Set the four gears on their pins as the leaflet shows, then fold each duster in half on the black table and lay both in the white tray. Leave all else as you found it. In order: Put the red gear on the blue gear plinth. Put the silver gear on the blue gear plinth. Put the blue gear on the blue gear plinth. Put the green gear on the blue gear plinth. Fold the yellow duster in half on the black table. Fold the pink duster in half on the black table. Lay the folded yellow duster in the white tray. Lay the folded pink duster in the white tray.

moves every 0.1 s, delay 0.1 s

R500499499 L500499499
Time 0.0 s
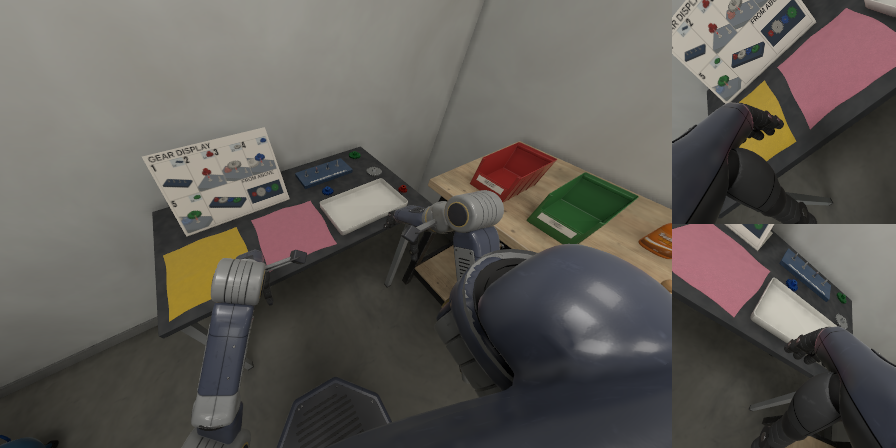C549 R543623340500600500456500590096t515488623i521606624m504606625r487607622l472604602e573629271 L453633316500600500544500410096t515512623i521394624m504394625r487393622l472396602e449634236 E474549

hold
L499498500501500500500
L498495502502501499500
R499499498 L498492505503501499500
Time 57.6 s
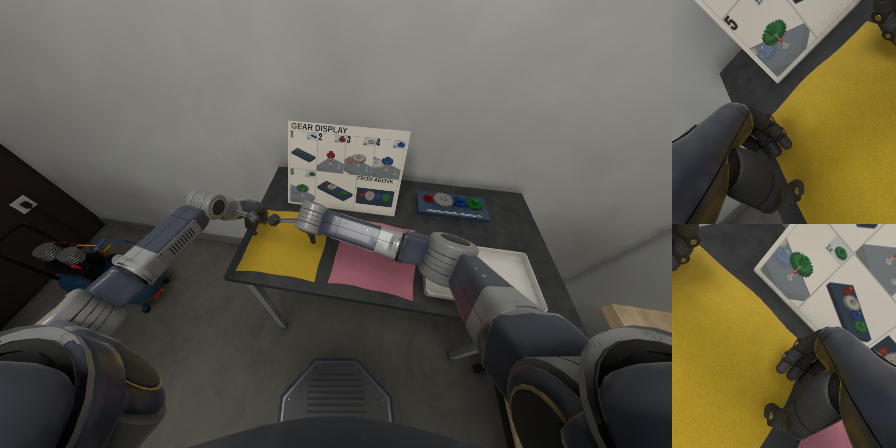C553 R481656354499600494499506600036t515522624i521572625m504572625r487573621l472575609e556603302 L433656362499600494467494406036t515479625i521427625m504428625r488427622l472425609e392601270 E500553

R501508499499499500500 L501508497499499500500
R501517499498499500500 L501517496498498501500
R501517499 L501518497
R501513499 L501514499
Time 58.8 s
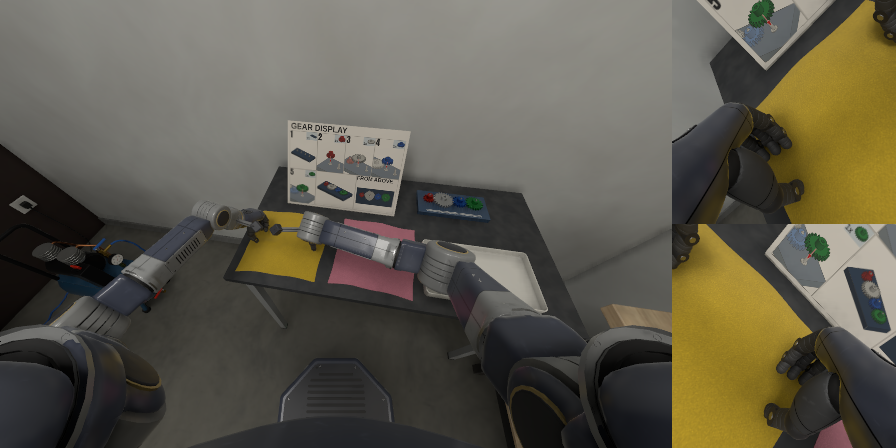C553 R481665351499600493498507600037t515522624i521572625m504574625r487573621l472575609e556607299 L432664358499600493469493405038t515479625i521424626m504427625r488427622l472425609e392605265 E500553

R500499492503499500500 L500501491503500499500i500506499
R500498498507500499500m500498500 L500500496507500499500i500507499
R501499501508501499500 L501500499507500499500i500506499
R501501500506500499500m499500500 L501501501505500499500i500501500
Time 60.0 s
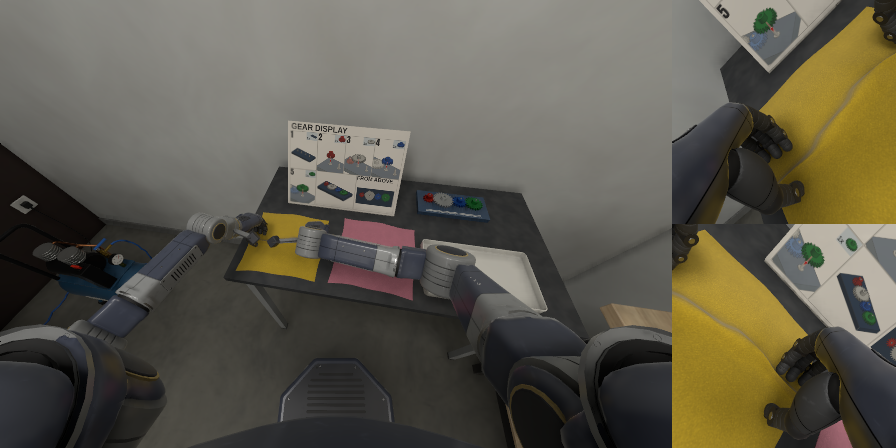C553 R481665350501600503497497600032t515522624i521569625m504569625r487570621l472572609e557608299 L432665358500600503469503405032t515479625i521432625m504432625r488432622l472430609e393609260 E500553

R502500504t500504500i500496500m500495500r500496500l500495500 L501500503i500504500m500505500r500506500l500505500
R502500503t500505500m500495500r500496500l500494500 L501500503i500504500m500506500r500506500l500505500
R502500503t500506500i500496500m500495500r500496500l500494500 L501500503i500505500m500506499r500506500l500505500
R502500503t500506500i500496500m500495500r500496500l500494500 L501500503i500504500m500506500r500506500l500505500
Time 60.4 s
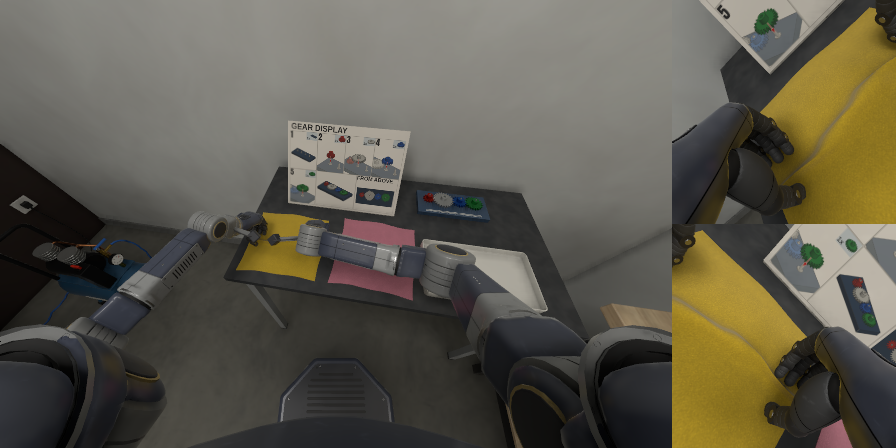C553 R481665351501600503497497600025t515524625i521565625m504563625r487565621l472565610e556608299 L432665359501600503469503405031t515483625i521436625m504439626r488439622l472436609e393609261 E500553

R501501503t500506500i500496500m500495500r500496500l500494500 L501500503t500496499i500505500m500505500r500506500l501505500
R501501503t500507499i500496500m500495500r500496500l500494500 L501500504i500505500m500505500r500506499l501505500
R502501503t500504499i500496500m500495500r500496500l501494500 L501500504i500505500m500505500r500506499l500505500
R502501504i500496500m500495500r500496500l501494500 L501500503t500498500i500505500m500505500r500506500l500505500
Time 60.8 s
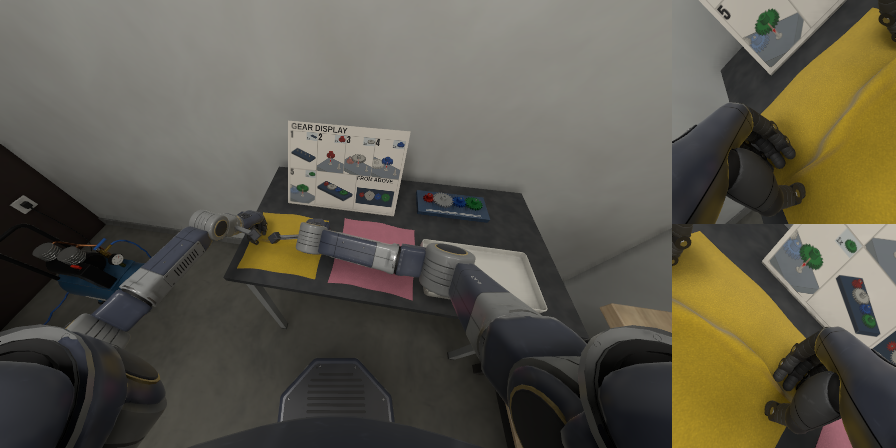C553 R481665353501600503497497600017t515526625i521560625m504556625r487560621l472557610e556608300 L433665360501600503469503405022t515481624i521442625m504445625r487447622l473443609e394608263 E500553

R502501504i500496500m500495500r500496500l500494500 L501499502i500505500m500505500r500505500l500505500
R501501503i500496500m500495500r500496500l500495500 L501499502i500505500m500506500l500505500
R502501503i500496500m500495500r500496500 L501500503i500506500l500504500
R502501503i500495500m500495499r500496500 L501500503i500506499
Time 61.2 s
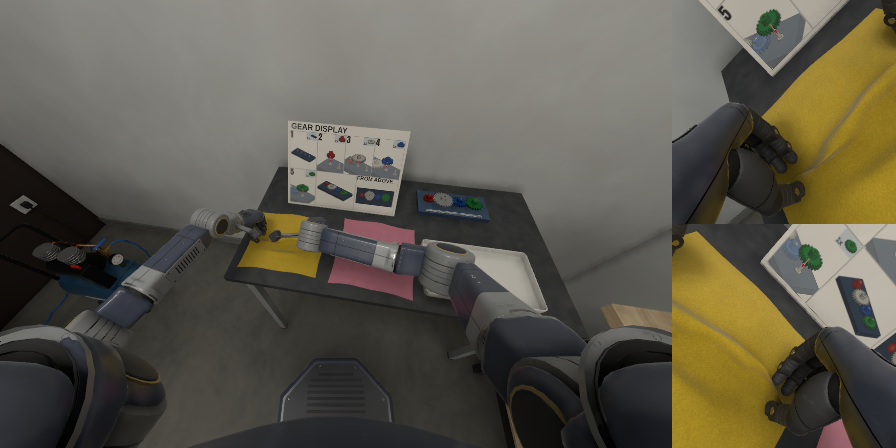C553 R481665354501600503497497600014t515524625i521555625m504550626r487555621l472550610e556607300 L433665361501600503469503405015t515480625i521448626m504452626r487453621l472449609e394608264 E500553

R502501503i500495500m500497500r500495500 L502500502t500489499i500503499m500501499
R502501503i500495500r500495500 L502500502t500484498i499503499m500502499
R502501503i500495499r500495500 L501500502t501481496i499504498m501503498
R502501503t500511498i500498499m500499499 L501499503t501487497i499505498
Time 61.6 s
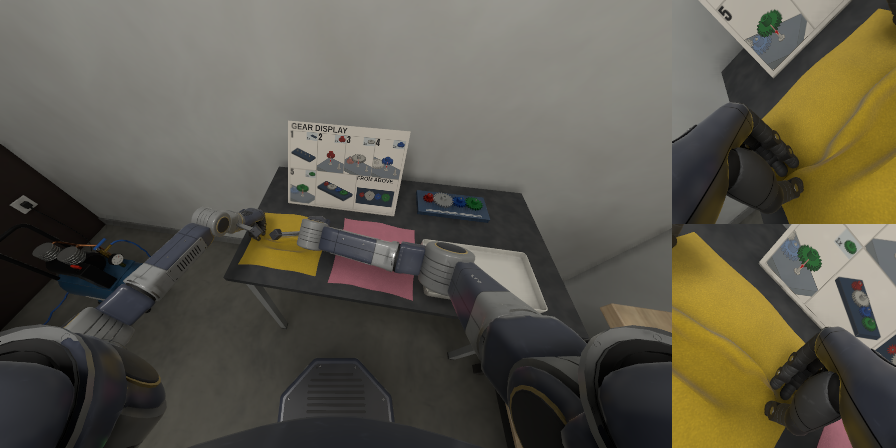C553 R481665355501600503497497600009t515524625i521550626m504546626r487549621l472549610e556607300 L433665363501600503469503405001t515470624i521453625m504455625r487453621l472451609e394608265 E500553

R501501503t500516497i500497498m500498498 L502499502i500505498
Rt501518496i499496498m500497498
R501500500 L501500500t500491498
Rt501513497
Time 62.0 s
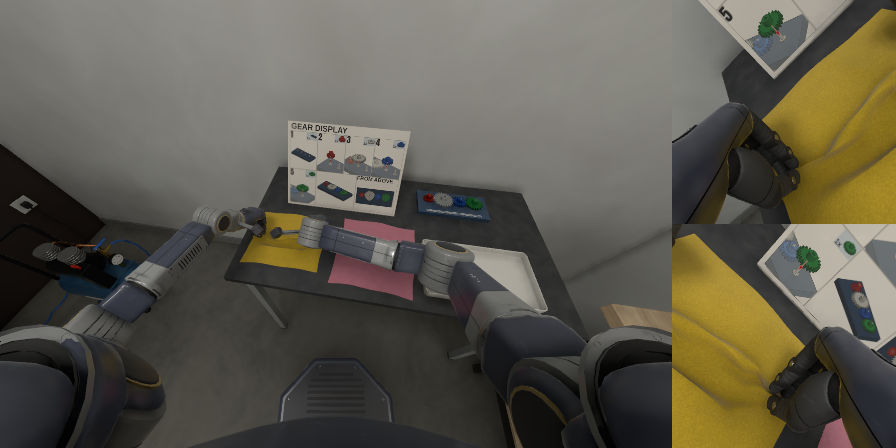C553 R481665357501600503497497600000t515532624i520546624m504545624r487547621l472549610e556607300 L433665364501600503469503405000t516467623i521454624m505455624r487453621l472451609e395608265 E500553

Ri500497499
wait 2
L501499500
R501501499
hold
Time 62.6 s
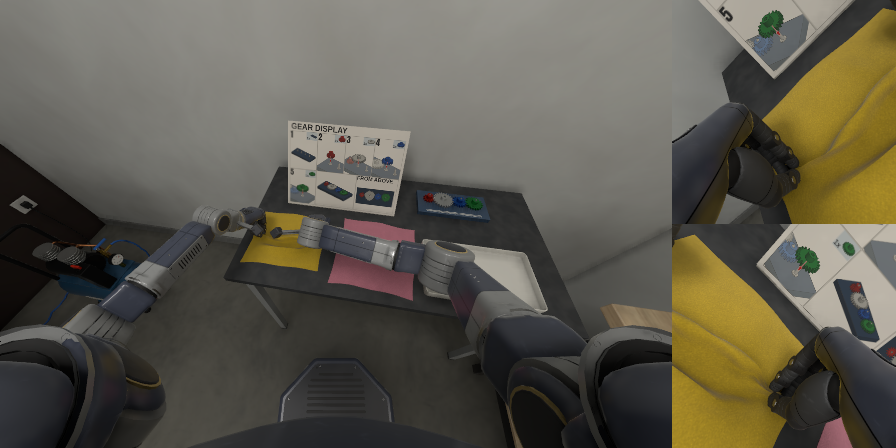C553 R481665357501600503497497600000t516533624i521547625m504545624r487547621l472549610e556607300 L433665364501600503469503405000t516467623i521454624m505455624r487453621l472451609e395608265 E500553

R501499499 L501498499
R501492499501500500500 L501491499501500500500
R501483500e502493505 L501482500502500500500e494493502
R501472501502500500500e503489508 L501472501502500500500
R500465501503500500500t501512497e502488508 L502465502502500500500
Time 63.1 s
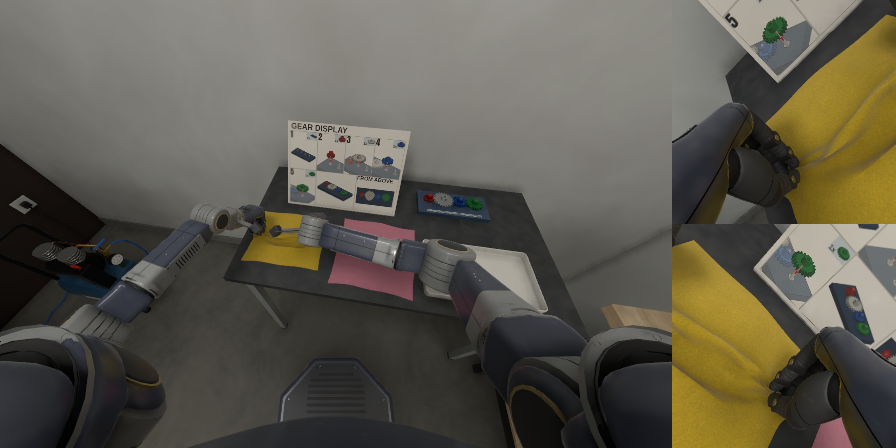C553 R482660357501600504498496600000t516534624i521548625m504545624r487547621l472549610e557604301 L433659364501600505469505405000t516467623i521453624m505456624r487453621l472451609e392605265 E500553

R500465501e501488508 L502465502502500500500
R501469502502500500500i500494498 L502470501502500500500
R501482501 L502482500
R501494499
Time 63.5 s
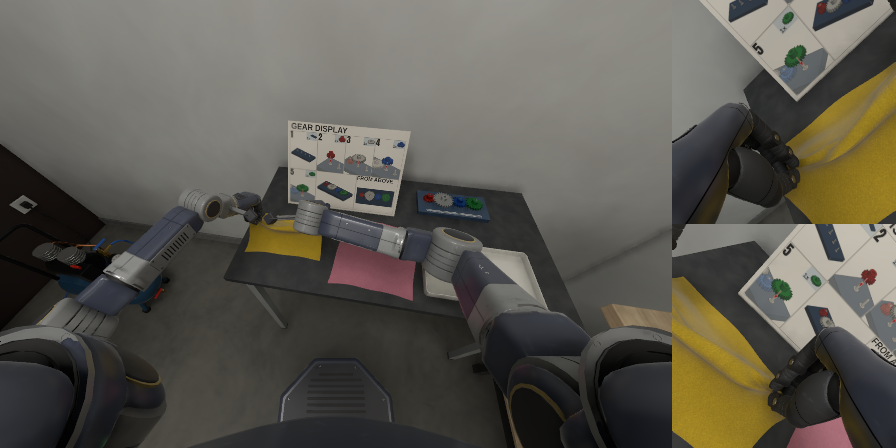C553 R481646358501600508498492600000t516534624i521548625m504546625r487547621l472549610e558600304 L434646365501600508469508405000t516467623i521453624m505456624r487453621l472451609e390601266 E500553

Rt500512496i499493497
L501499499
hold
hold
hold
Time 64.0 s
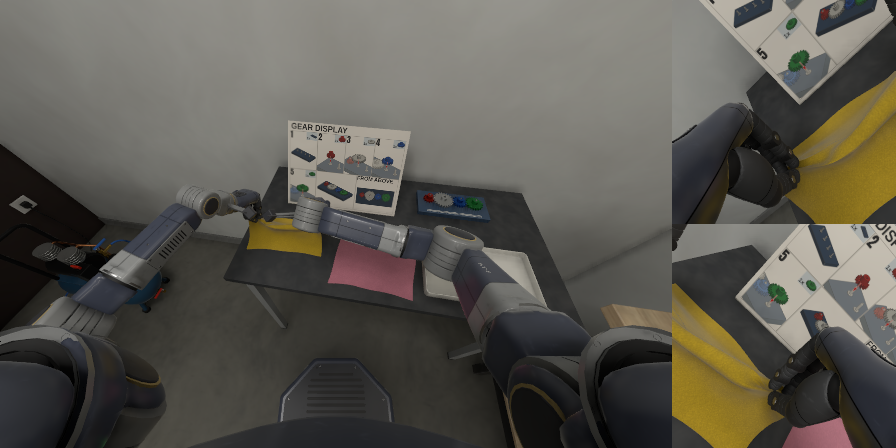C553 R482645358501600508498492600000t516535624i522549625m504546625r487547621l472549610e558600304 L434645365501600508469508405000t516467623i521453624m505456624r487453621l472451609e390601266 E500553

R502490507502500500500 L502489507502501500500
R503479515504500499500 L503478515504500499500
R504470521505500499500 L504471521506500499500
R504470523506500499500e499482510 L505470523506500499500
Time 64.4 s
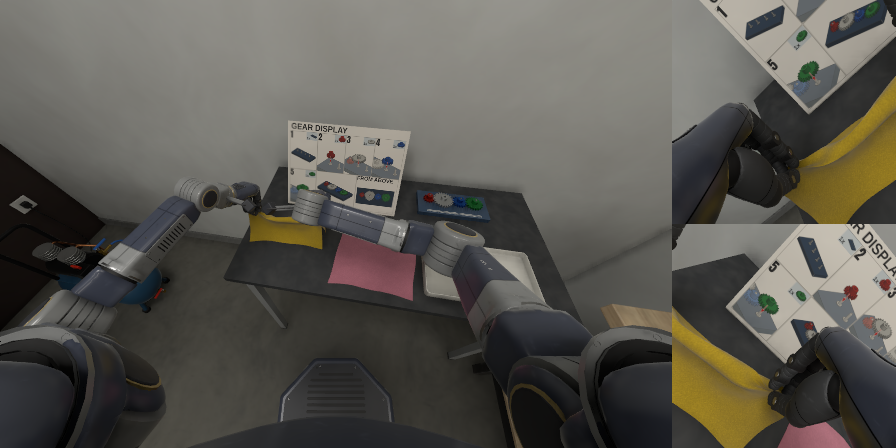C553 R482638364502599513498487599000t516535624i522549625m504546625r487547621l472549610e557597306 L435637371502599513469513406000t516467623i521453624m505456624r487453621l472451609e390598271 E500553

R504485517 L504484517505500500500i499506498
R502504507 L502503507502500500500
R499517491496500501500 L499517491495500501500t500491498
R498523477490500502500 L498523477489500502500e498499497
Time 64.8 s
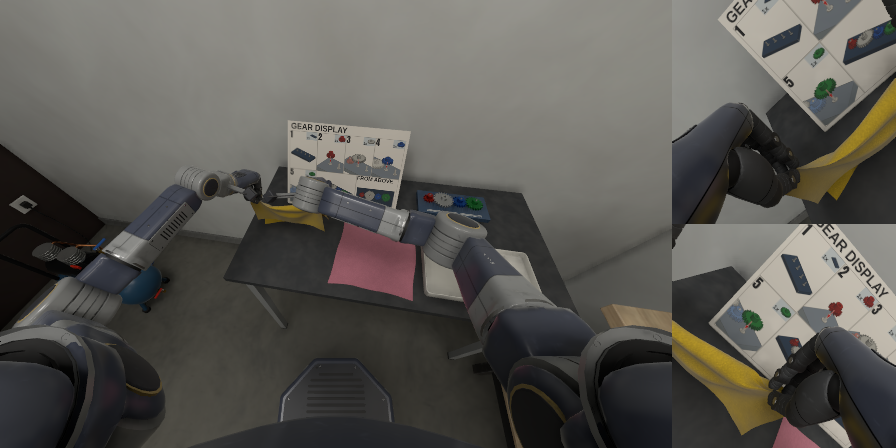C553 R483637367502599513497487599000t516535624i522549625m504546625r487547621l472549610e557595307 L435637374502599513469513406000t516467624i521454624m505456624r487453621l472451609e391598273 E500553

R497523469486500503500 L496523470486500502500e496497496
R497521467484500502500 L496521468485500502500e497498497
R496522467484500502500 L497521467484500502500e498499498
R496522468485500502500 L496522467484500503500e498498499
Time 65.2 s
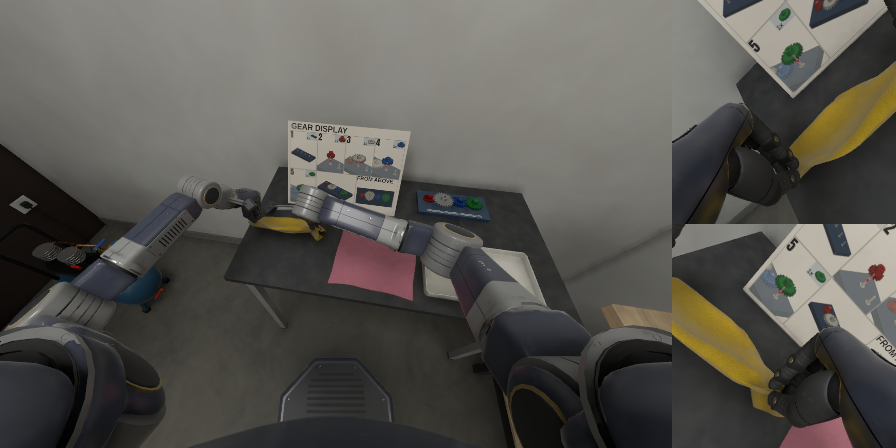C553 R481648353499600491498509600000t516535624i522549625m504546625r487547621l472549610e556600304 L433647360499600491469491405000t515467624i521454624m505455624r487453621l472451609e389597271 E500553

R497522470486500502500 L496522470485500503500
R498521472487500502500 L497521473487500502500
R498518477490500502500 L498518476490500501500
R498514482492500501500 L498514481493500501500
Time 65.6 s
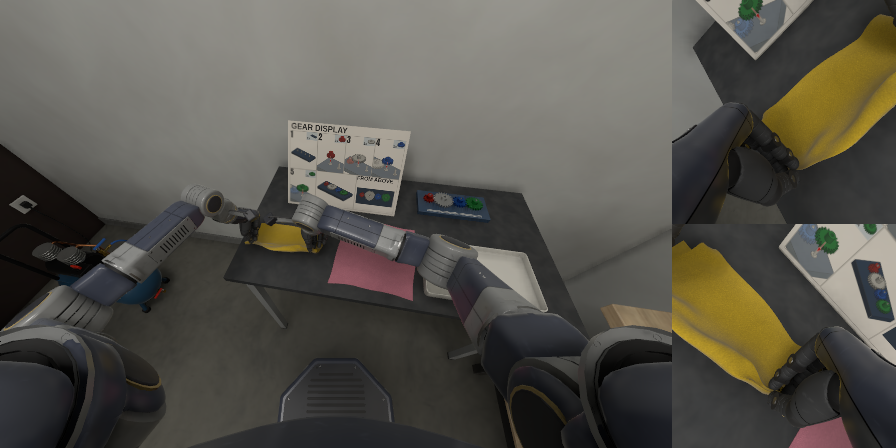C553 R479657341496596472497528596000t516535624i522549625m504546625r487547621l472549610e556605301 L431657348496596472470472409000t515467624i521454624m505455624r487453621l472451609e389598269 E500553

R499507489 L499507489496500501500
L500502497
hold
hold
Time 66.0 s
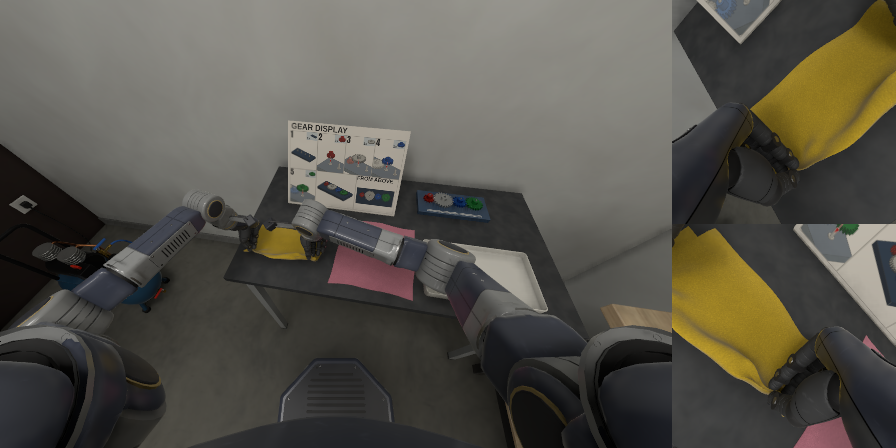C553 R478659338496595468497532595000t516535624i522549625m504546625r487547621l472549610e555606300 L431659345495595468470468410000t515467624i521455624m505455624r487453621l472451609e389599268 E500553

hold
R502501498t500510497i498494498m500499500r500501500l500501500 L500500497t501492498i499503499m499500500r500499500l500499500
R502503496t499502499i499504501m500508501r499510501l499505500 L499502496t500498499i500494502m499491502r499491501l499492501
R501503494t499491500i500517501m500520502r499517501l498519501 L500503494t500508500i500482503m499484501r499483501l499481501
R500503493t499486500i500522500m500523501r500519501l499521500 L500502493t500513501i500476502m500472503r500481500l500480500
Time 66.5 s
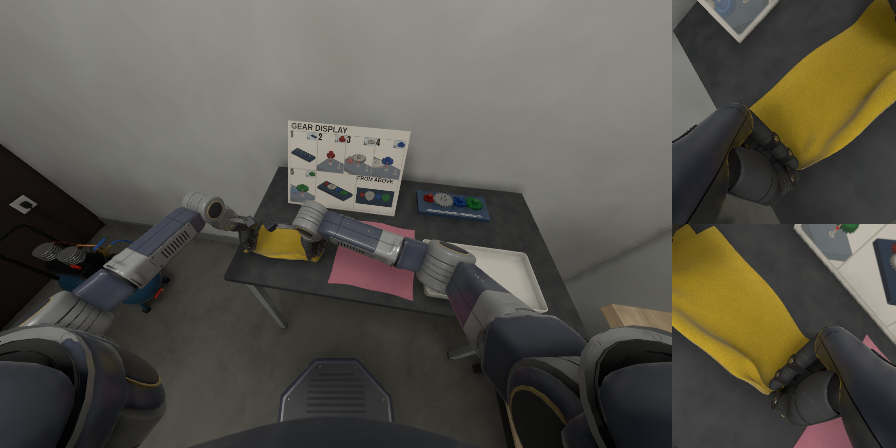C553 R479660337496595468497532595000t515536624i521551626m504550625r487552622l472552610e556607299 L430660344495595468470468410000t515465623i521451625m504451625r487448622l471446610e389599267 E500553

R500502491i500519500m500514499r501517500l501517499 L500501491i500480500m500481500r501488499
R500500489i499510499m500509499r501510499l502508499e502501499 L500501489m500489499r501490499l501491499
R500498489502500500500l501505499e503500500 L499499489502500500500r500493500
R499495490504500500500 L499495490504500500500i500498499
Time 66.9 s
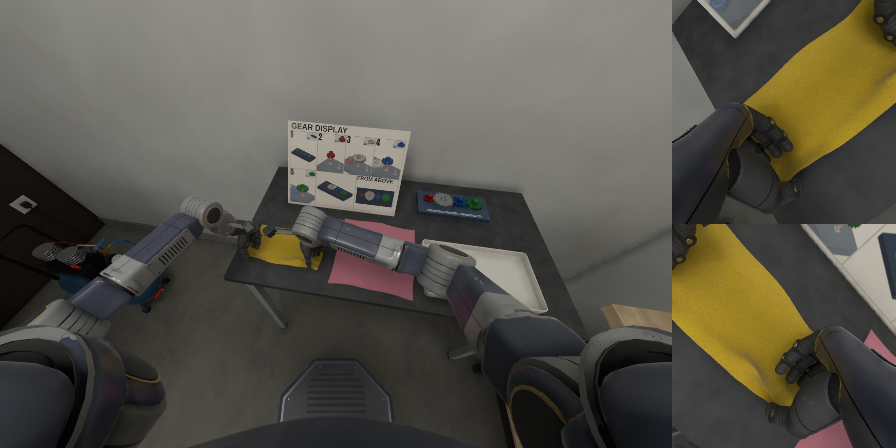C553 R478661333496595469497531595034t515522624i521572625m504570625r488572622l472573609e557608299 L430661340495595469470469410035t515478625i521429626m504428625r488430621l472427609e388601262 E500553

R500491491506500500500r500501500 L499490491506500499500e495500484
R501485493507500499500 L501484493507500499500e494498485
R504478496505500499500 L504477496505501499500e495495494
R510474499503501499500 L511474500503501499500
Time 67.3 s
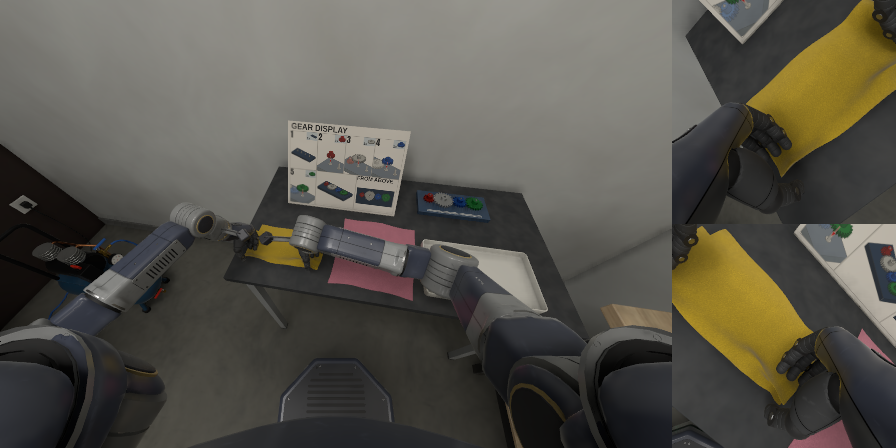C553 R478655331496597477497522597036t515521624i521572625m504572625r488573622l472575609e558608299 L430655338496597478469478407036t515479625i521428625m504428625r487427622l472425609e386600257 E500553

R526481503502501499500 L527481504502501500500
R541492505502501500500 L543491506502501500500
R549498505503501500500e540506484 L550497507503501500500e514505528
R551500505503501499500e540504482 L551500507503502499500e516505529
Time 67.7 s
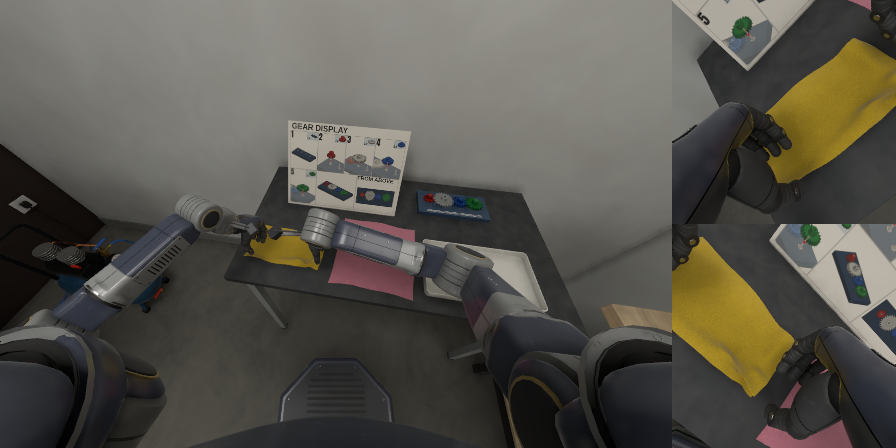C553 R491649332497598481499519598036t515521624i521572625m504572625r488573622l472575609e571609295 L443649340497598481468481407036t515479625i521427625m504428625r487427622l472425609e389601265 E500553

R550502504502501499500e538504479 L550502507503502499500e520505530
R548502505502502499500e536503476 L549502507503501500500e523505531
R548501505502502499500e534502474 L550501507503501500500e526505531
R549502505502501499500e533501472 L550501507503501499500e528504530
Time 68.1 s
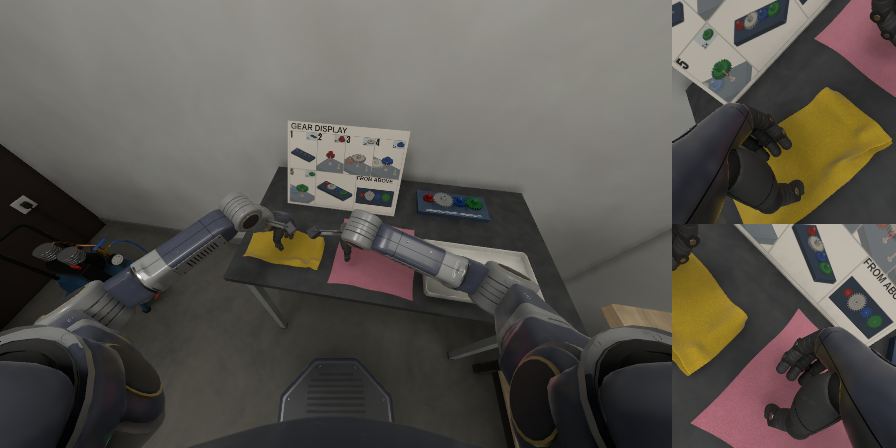C553 R513650335497599485502515599036t515521624i521572625m504572625r488573622l472575609e587611284 L465650344497599485465485407036t515479625i521427625m504428625r487427622l472425609e399603279 E500553

R550502505503501499500e531499471 L550501508503501499500e529502529
R549501505503501499500e529497470 L550501508503502499500e532501528
R549501505502501499500e526496470 L550501507503502499500e533500527
R548501505502501500500e523495471 L549502507503501499500e535498525
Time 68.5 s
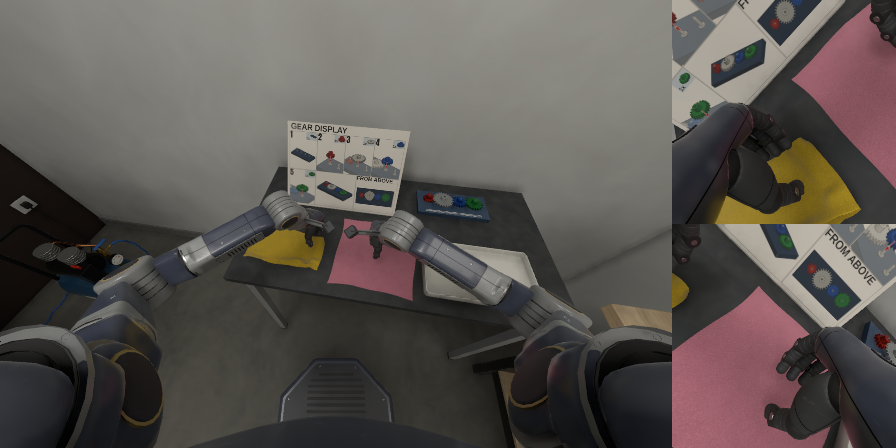C553 R534651338498599489503511599036t515521624i521572625m504572625r488573622l472575609e600610270 L487651348497599489463489408036t515479625i521427625m504428625r487427622l472425609e412603292 E500553

R545502505503502500500e519494473 L545502507503501499500e534498521
R539504504 L540503506503501499500e532498516
R527510503502501499500 L527510503503501499500e523502508
R514516501502501499500 L514516501
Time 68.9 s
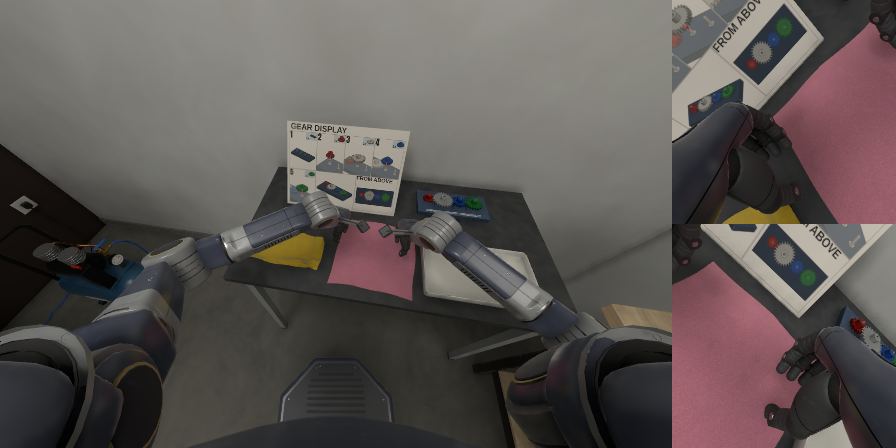C553 R553653341498600493505507600036t515521624i521572625m504572625r488573622l472575609e606608259 L506652352498600493462493408036t515479625i521427625m504428625r487427622l472425609e425603299 E500553

R504511499 L504512500
hold
L498500499501500500500
hold
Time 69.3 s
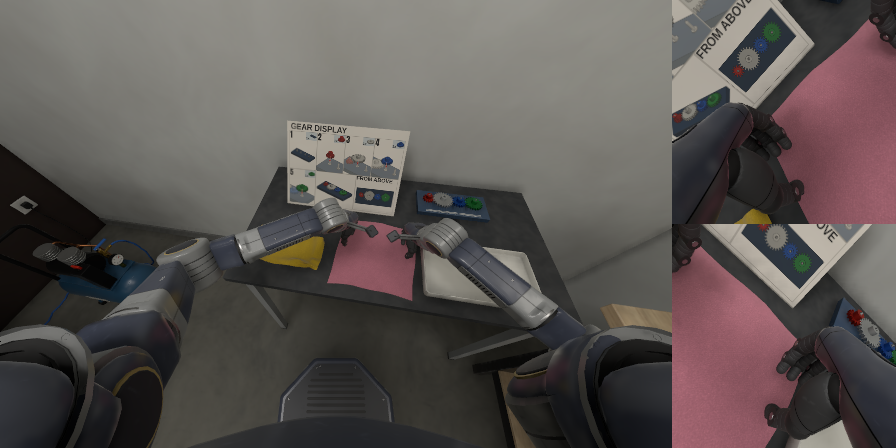C553 R556657341498600494506506600036t515521624i521572625m504572625r488573622l472575609e606609257 L509656352498600494461494408036t515479625i521427625m504428625r487427622l472425609e427604298 E500553

hold
L500499499
hold
R498499499
hold
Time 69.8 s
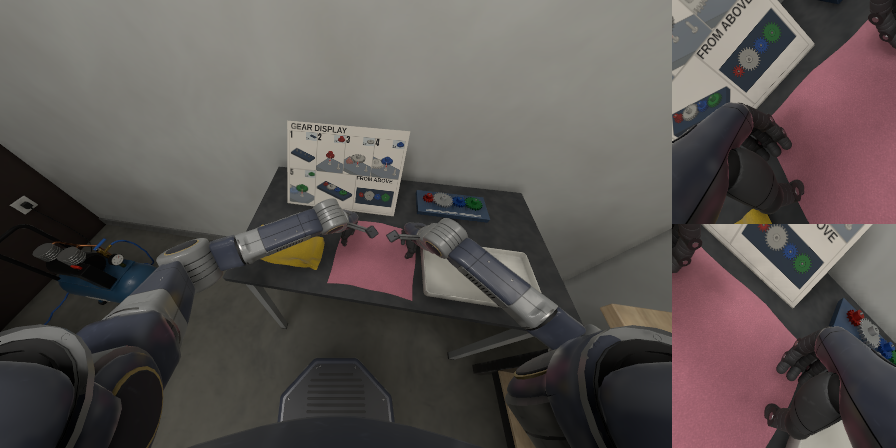C553 R555657341498600494506506600036t515521624i521572625m504572625r488573622l472575609e606609258 L509657352498600494461494408036t515479625i521427625m504428625r487427622l472425609e427604298 E500553

R498500500
hold
R500499499
hold
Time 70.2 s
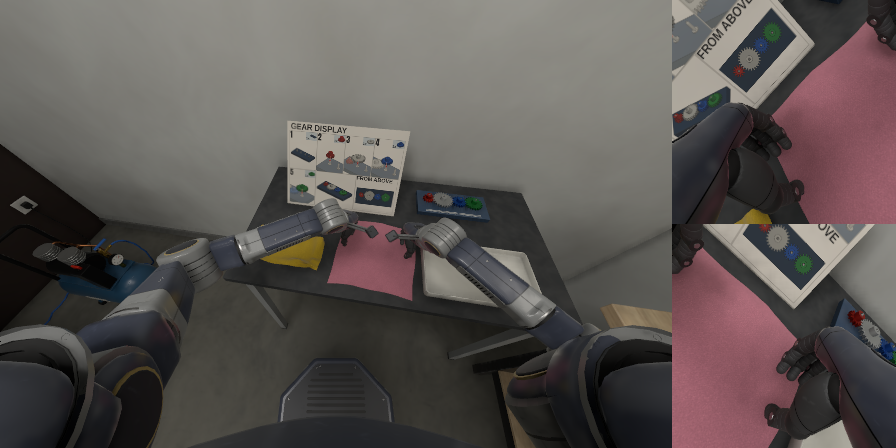C553 R555657341498600494506506600036t515521624i521572625m504572625r488573622l472575609e606609258 L509657352498600494461494408036t515479625i521427625m504428625r487427622l472425609e427604298 E500553

R500504499 L500504498
R501513499499499500500 L501513496499499500500
R501517498498498500500 L501518496498499500500
R501515498 L500516498
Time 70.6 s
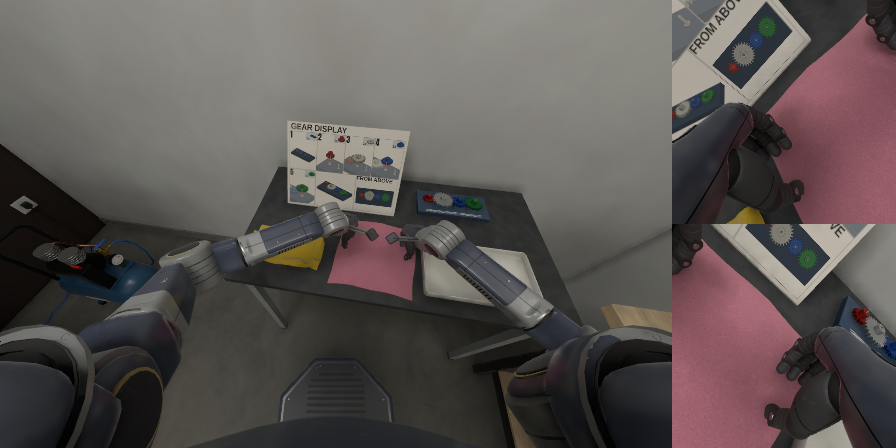C553 R555661341498600492504508600036t515521624i521572625m504572625r488573622l472575609e605610257 L509661351498600492462492408036t515479625i521427625m504428625r487427622l472425609e428606297 E500553

R500511499 L499511499
R499507499 L499507499
R499504498 L499504498
hold
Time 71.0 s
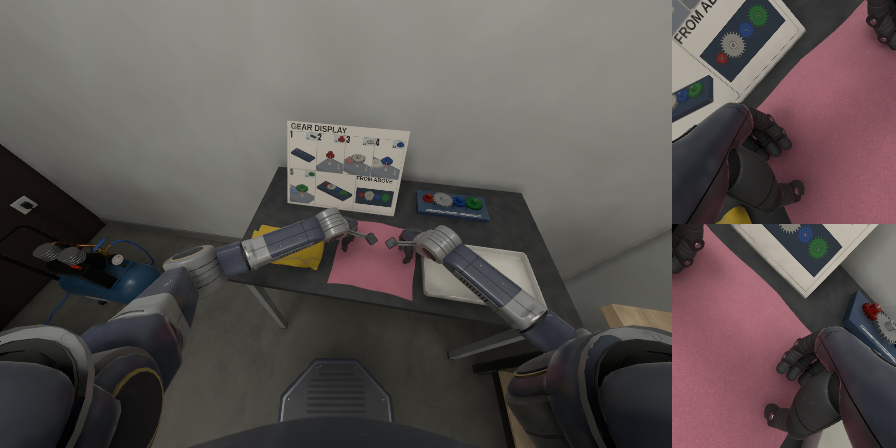C553 R556665341498600493504507600036t515521624i521572625m504572625r488573622l472575609e605611256 L509665351498600493462493408036t515479625i521428625m504428625r487427622l472425609e428607296 E500553

R499501494 L498502494
R497501489 L497502489m501500501e495501498
R496501486i501499500 L496502485
R496501485m501498500 L496502484i501505500
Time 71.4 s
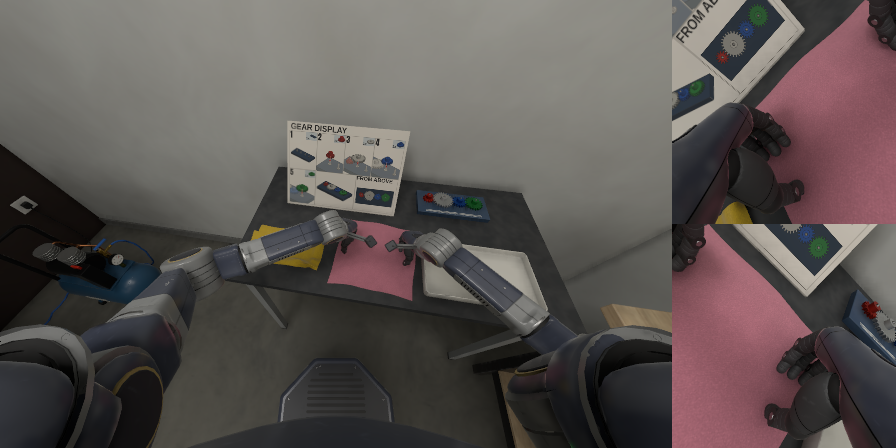C553 R555665338499600493504507600038t515521624i521573625m504575625r488573622l472575609e605612253 L508664348499600494462494408039t515479625i521425625m504426626r487427622l472425609e426608295 E500553

R497500489501501500500i500499500m501497500 L497502487501500500500
R499499495505501499500 L498501493505500499500i500501500
R500499499507500498500m500497500 L499501498507500499500m500504499
R500501500507500499500m500499500 L500502500506499499500m500504499
